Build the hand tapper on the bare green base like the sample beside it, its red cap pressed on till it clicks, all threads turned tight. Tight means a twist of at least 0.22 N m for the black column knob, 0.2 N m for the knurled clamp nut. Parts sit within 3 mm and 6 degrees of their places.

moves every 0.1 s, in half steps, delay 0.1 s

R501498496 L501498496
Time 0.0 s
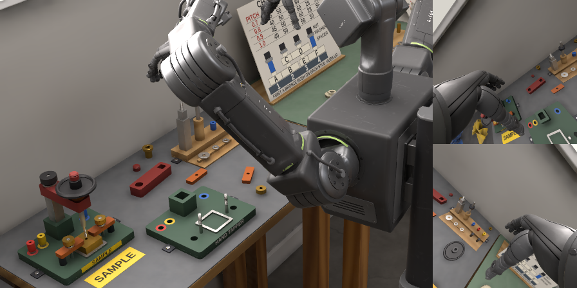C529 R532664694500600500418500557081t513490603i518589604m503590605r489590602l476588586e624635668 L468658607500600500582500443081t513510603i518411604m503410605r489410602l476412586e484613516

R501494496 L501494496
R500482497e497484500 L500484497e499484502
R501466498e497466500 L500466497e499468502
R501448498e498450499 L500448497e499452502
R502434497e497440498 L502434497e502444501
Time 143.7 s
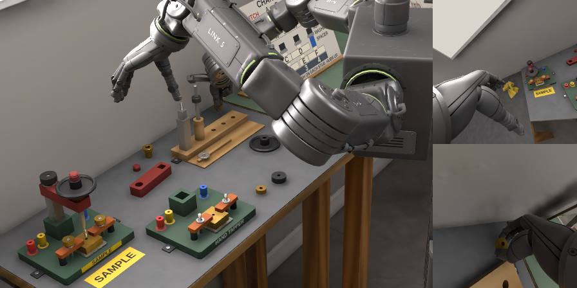C529 R489737729500600500503500600019t513523604i520555605m505555605r492533551l483533546e553653701 L461630532500600500596500472081t513510603i518411604m503410605r489410602l476412586e524614468

R567486375498456499500i499492498r500500498l500500498
R547486360497460500500e539488512
R522484359497462500500
R508486368498460499500
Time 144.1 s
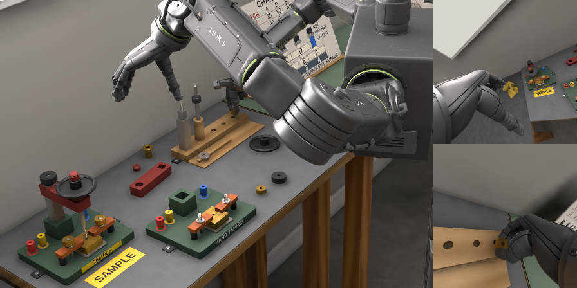C529 R500734712500600501478499598019t513523604i520555606m505555605r492533549l482533544e567650706 L461630533500600500596500472081t513510603i518411604m503410605r489410602l476412586e524614468

R498486380498456499500r500501499l500501499
R495488391498450499500
R492488396498448499500e481496495
R489486393499446502500e473494492
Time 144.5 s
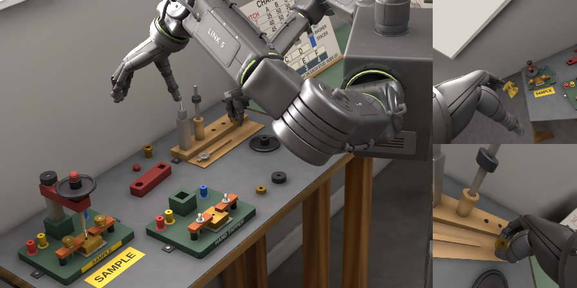C529 R500732693500600501457500590019t513523604i520555606m505555605r492534548l482534543e566649706 L461630532500600500596500472081t513510603i518411604m503410605r489410602l476412586e524614468

R484486389499446502500r499501499l500501500e461492488
R481486383500446500500e453490486
R478484377498446499500e445492480
R476484373498446499500e435494473
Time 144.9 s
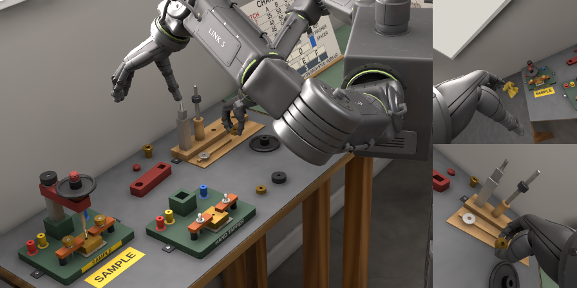C529 R498730676500600500432500574019t513523604i520555606m505555605r491535547l482534543e561648704 L461630532500600500596500472081t513510603i518411604m503410605r489410602l476412586e524614468

R474482369498446499500r500501500e429492468
R470482364500446500500e419494458
R468482360499446502500e415494450
R466482356499446502500e412494443
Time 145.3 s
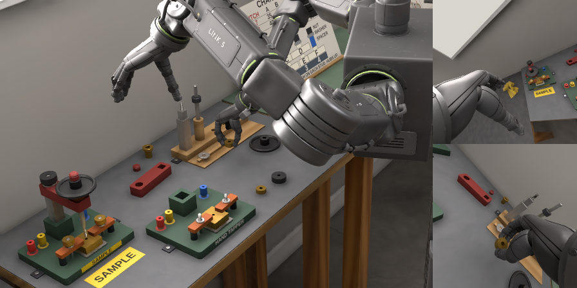C529 R493728655500600500414500550019t513523604i520555606m505555605r491535547l482535543e549647699 L461630532500600500596500472081t513510603i518411604m503410605r489410602l476412586e524614468

R466482353499446502500e413494436
R466480353500446500500e413490429
R466480353498446499500e419488425
R465480355498446499500e423492419
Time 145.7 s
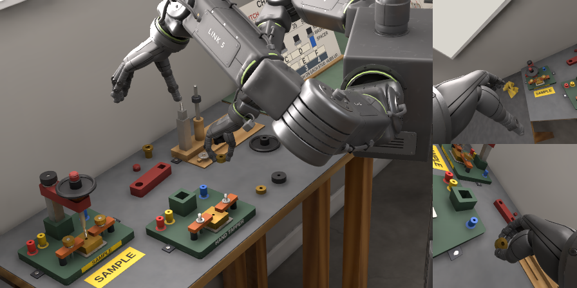C529 R487725632500600501403500523019t513523604i520555606m505555605r491536547l482535543e535646689 L461630532500600500596500472081t513510603i518411604m503410605r489410602l476412586e524614468

R463480354497446500500e429490415
R465480355499446502500e434490412
R465480355499446502500e440486411
R466480360499446502500e446486409
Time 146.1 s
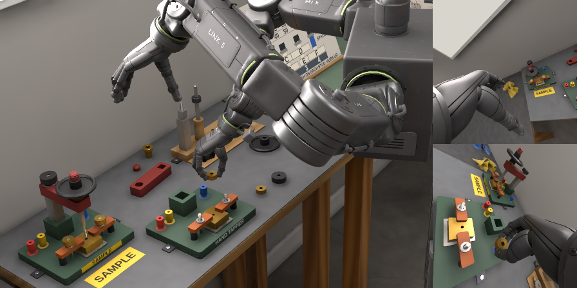C529 R482723609501600501400501493019t513523604i520555606m505555605r491536547l482535543e523644676 L461630532500600500596500472081t513510603i518411604m503410605r489410602l476412586e524614468

R469486376499450502500e458500420
R475496398497456500500e471520440
R482508428497470500500e480532457
R488518453
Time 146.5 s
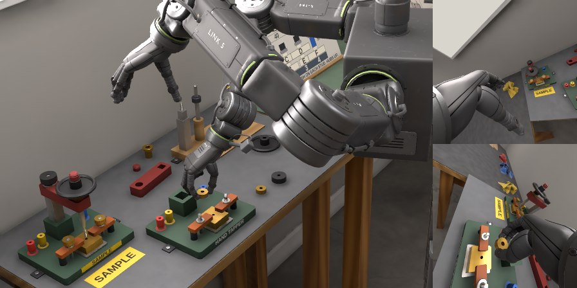C529 R476721588500600501406501466019t513523604i520555606m505555605r491536547l482535543e516644662 L461630532500600500596500472081t513510603i518411604m503410605r489410602l476412586e524614468

R494522475
R498518489
R500514497
R502508501
